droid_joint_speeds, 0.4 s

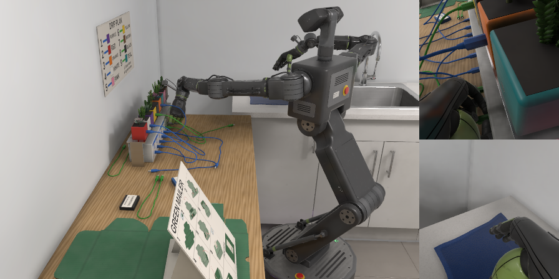R joints -3 100 15 127 -97 54 -110, 429 -300 198, 12 41 -90, 96 -27 0, 96, tips 15 -12 123, 21 106 124, 4 106 125, -13 107 122, -28 104 102. L joints 83 23 -94 40 59 -101 163, 618 386 20, 34 23 -91, 73 -68 10, 0, tips 13 -37 105, 18 -58 109, 6 -45 63, -11 -43 56, -22 -41 51. Torso joints 434. Base. Camera -794 1563 764, 63 -66 -41, -72 -69 -1

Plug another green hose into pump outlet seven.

[0.04, -0.04, -0.01, 0.01, -0.01, 0.04, -0.02, 0.00, 0.000, 0.000, 0.000, 0.000, 0.000, 0.000, 0.000, 0.000, 0.000, 0.000, 0.000, 0.000, 0.000, 0.000, 0.000, 0.00, 0.18, 0.01, 0.43, -0.01, -0.05, 0.14, 1.00, -0.014, 0.039, 0.029, -0.011, -0.041, 0.036, 0.000, 0.000, 0.000, 0.000, 0.000, 0.000, 0.000, 0.000, 0.000, 0.000, 0.001, 0.000, 0.000]
